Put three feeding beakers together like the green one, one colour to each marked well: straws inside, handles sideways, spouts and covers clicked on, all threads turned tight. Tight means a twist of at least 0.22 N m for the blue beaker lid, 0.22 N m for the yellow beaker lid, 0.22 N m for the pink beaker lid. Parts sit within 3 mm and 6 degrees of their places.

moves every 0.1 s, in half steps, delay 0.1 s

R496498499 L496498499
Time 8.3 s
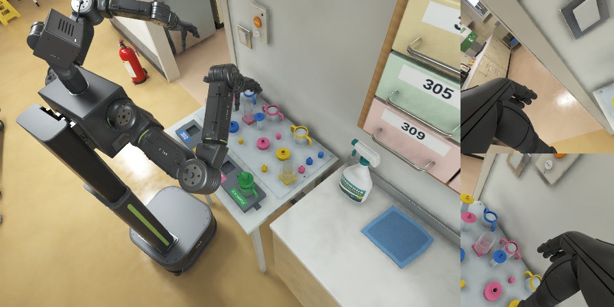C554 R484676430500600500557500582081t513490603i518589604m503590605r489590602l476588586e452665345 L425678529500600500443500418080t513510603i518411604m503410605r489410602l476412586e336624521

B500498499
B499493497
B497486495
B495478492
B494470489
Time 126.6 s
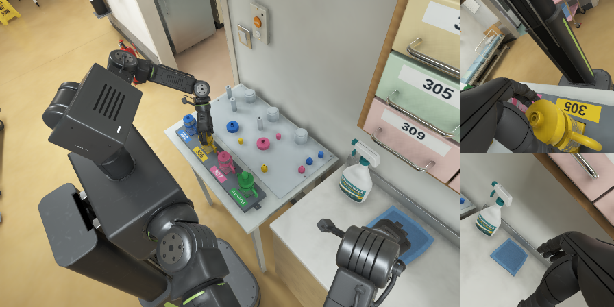C554 R549658294500600500579500561081t513490603i518589604m503590605r489590602l476588586e494646223 L436730435499600501489499599064t512499604i520423606m505422605r492466553l482467547e377644448

L498498500498364498500l501500502
L496498497498370498500
L496498497500376498500
L498498498501386496500
L501496496501398496500
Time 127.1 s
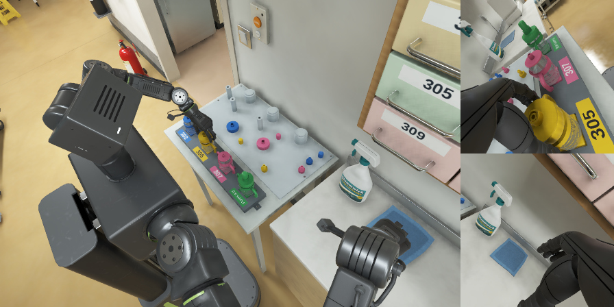C554 R549657294500600500579500561081t513490603i518589604m503590605r489590602l476588586e494646223 L435730436498600501414498551064t512499604i520423606m505422605r492466555l483467550e356646441

L501496494499408496500
L501496494499408496500
L501496496501404496500
L502496500501398496500
L504496503503386494500
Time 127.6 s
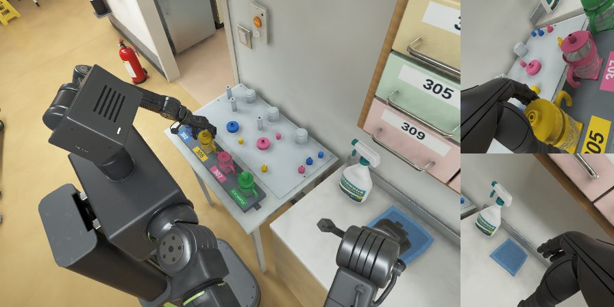C554 R549658294500600500579500561081t513490603i518589604m503590605r489590602l476588586e494646223 L435730435497600500401497485064t512499604i520423606m505422605r492466555l483467550e350646437

L506494503503380494500
L504494503503392494500
L502494502503418496500
L500498500502450498500
hold
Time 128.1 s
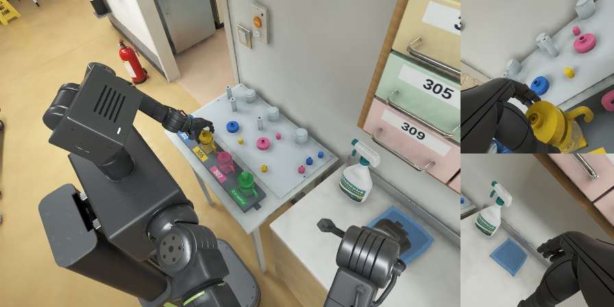C554 R550658294500600500579500561081t513490603i518589604m503590605r489590602l476588586e494646223 L436729435500600500437500422064t512499604i520423606m505422605r492466555l483467550e359649442

hold
hold
hold
hold
Lt500495500i500504500m501505500
hold
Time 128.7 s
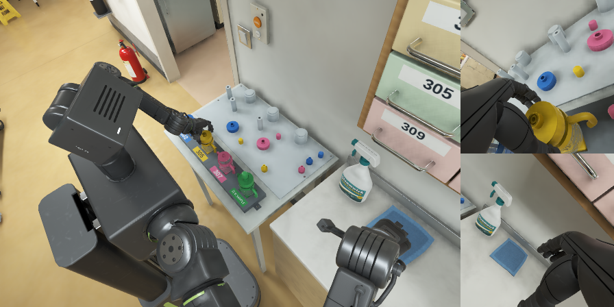C554 R549658294500600500579500561081t513490603i518589604m503590605r489590602l476588586e494646223 L436729435500600500446500416064t512499604i520423606m505422605r492466555l483467550e362650443

Lt500495500i500504500m500505500
L498500500500504500500t500495500i500504500m500505500
L498500500500518500500t500499500i500504500m500505500
L498500500500538500500i500504500m500499500
L498502500500568500500t500494500i500502500m500502500
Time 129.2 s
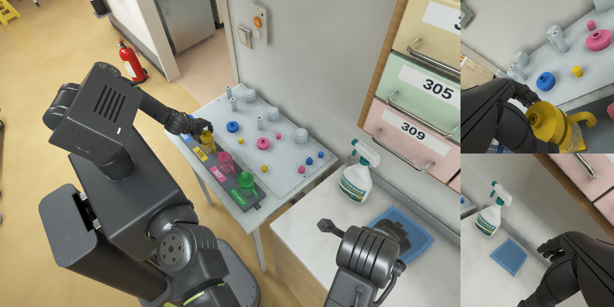C554 R549658294500600500579500561081t513490603i518589604m503590605r489590602l476588586e494646223 L436729435500600500444500417054t513495604i520428605m505429605r492466555l483467550e361649443

L496502499500596500500t500480499i499507500m500508499r500500498l500500498
L496500499500610500500t501468495i499513499m500515497
L496500501498612500500t501465492i499516498m500516496r500500497l500500498
L498500502498604498500t501466492i499517498m500518496l500500498
L499498504499596496500r500500498
